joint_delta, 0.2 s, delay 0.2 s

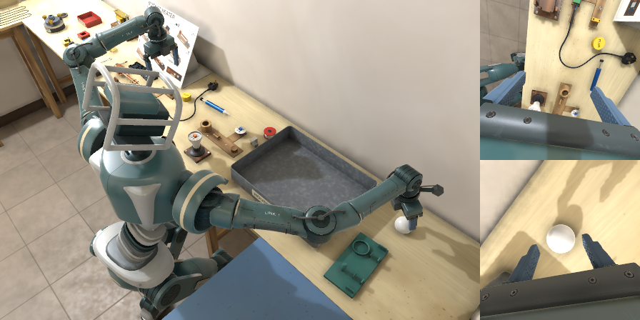R joints 84 69 -73 47 -106 82 -157, 483 -689 66, 18 -21 -96, -72 -70 2, 72. L joints 139 52 -117 88 -62 106 -68, 441 325 267, -1 1 -100, 98 -17 -1, 110. Torso joints 267. Base. Camera -382 -702 1109, 53 43 -74, 60 -80 -3

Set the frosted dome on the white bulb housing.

R497500500497502496498500
